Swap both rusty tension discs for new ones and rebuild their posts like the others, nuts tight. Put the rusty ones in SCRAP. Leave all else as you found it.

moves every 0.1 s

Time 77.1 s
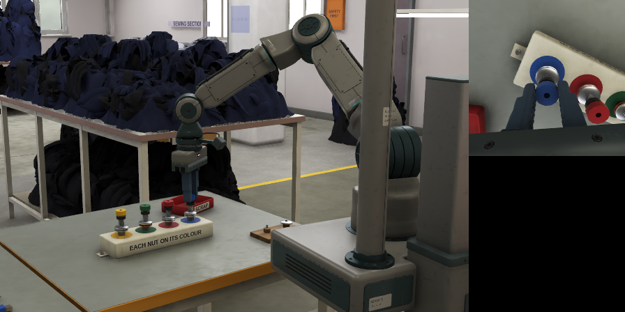C512 R474619659500600500462500408024e551517656

R500502500500522500500
R499502500500544500500
R499501500501557500500
R499501500501558500500
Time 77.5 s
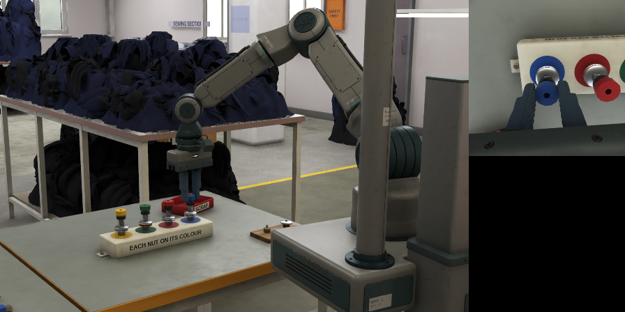C512 R474619659500600500423500436024e548514652

R499501500501559500500
R500501501501558500500
R500501501501558500500e491491486
R500501501501558500500
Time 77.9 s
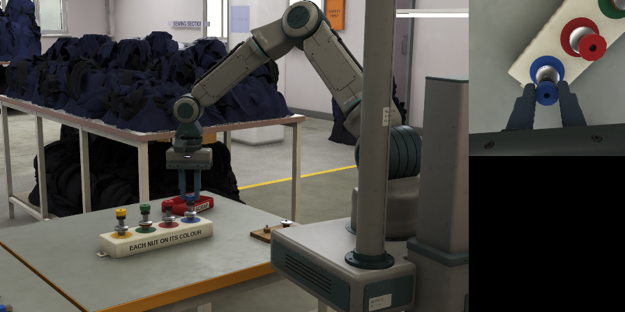C512 R473619659500600500401500511024e544509645

R500501501501558500500
R500501500501558500500
R500501500501558500500
R500501500501558500500
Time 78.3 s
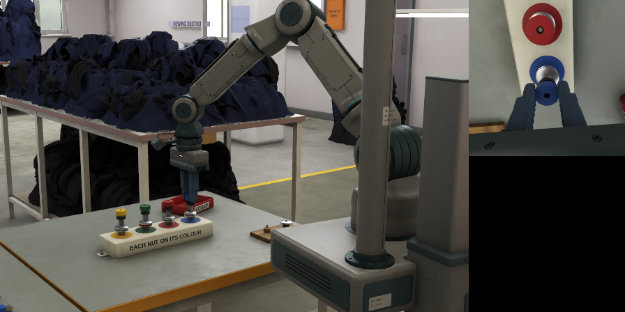C512 R473619659500600500448500585024e540506639

R500501500501558500500
R501501500501558500500
R501501500501558500500
R501501500501557500500
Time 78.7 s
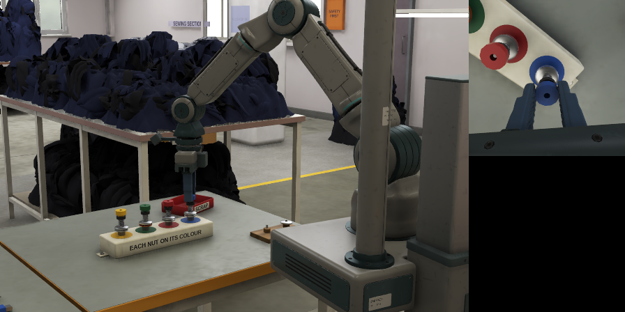C512 R473619659500600500526500597024e536504632

R501501500500557500500
R501501499500558500500
R500501499500558499500
R500501499500558499500
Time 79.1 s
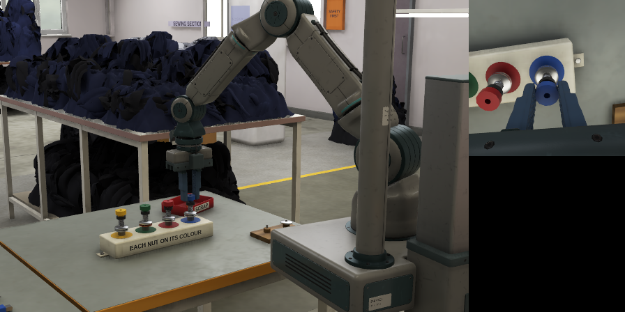C512 R473619660500600500582500557024e532503626

R500501499501558500500
R500501499501558500500
R500501499500557499500
R500501499500557500500
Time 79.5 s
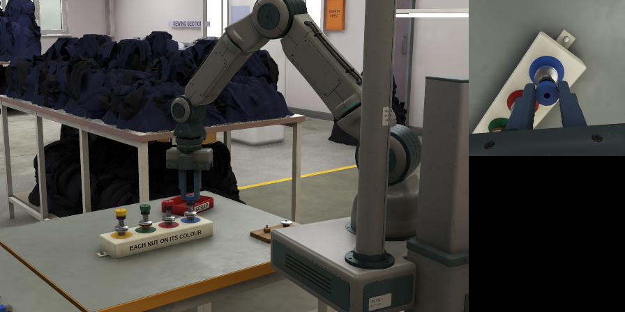C512 R474619660500600500595500470024e527503619

R500501499500557500500
R500501499500558499500
R500501499500558499500
R500501499500558500500
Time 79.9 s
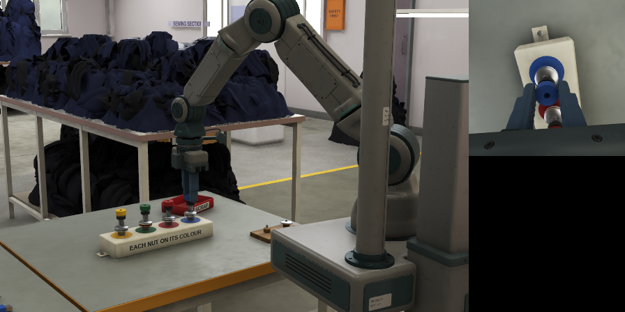C512 R474619660500600500544500410024e523504613

R499501499500557500500
R499501499500557499500
R499501499500558499500
R499501499501554500500
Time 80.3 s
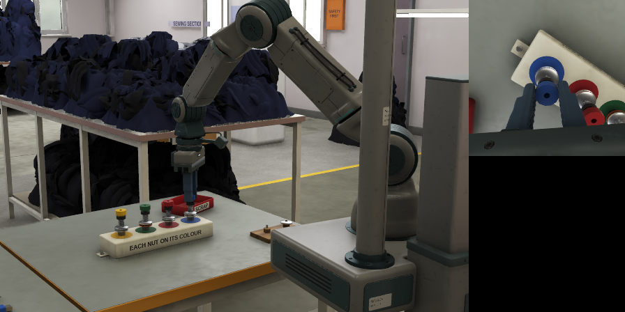C512 R474619660500600500466500406024e518506606

R499501499501535500500
R499501500500514500500
hold
R500501500500500500500
hold
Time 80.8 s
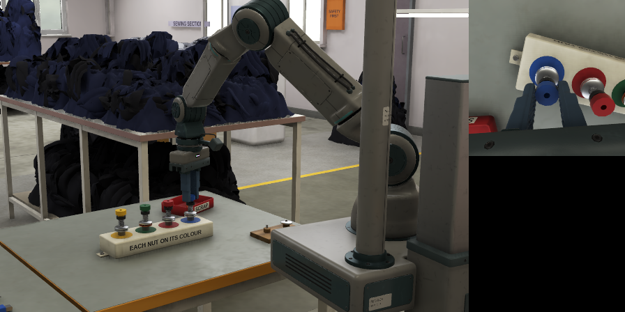C512 R474619660500600500446500416024e516507604

hold
R499501500500499500512
hold
hold
hold
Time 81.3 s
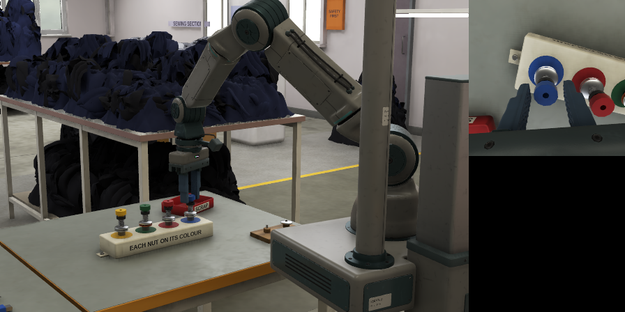C512 R473619659500600500447500415036e516507604

R501499500500488500500
R501499500500467500500
R500499500500449500500
R500500501500443500500
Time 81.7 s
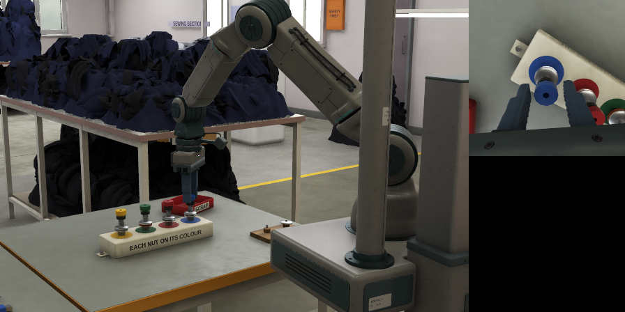C512 R473619659500600500483500401036e519506607

R500500500500442500500
R500500500499443500500
R500499500499442500500
R500499501499442500500
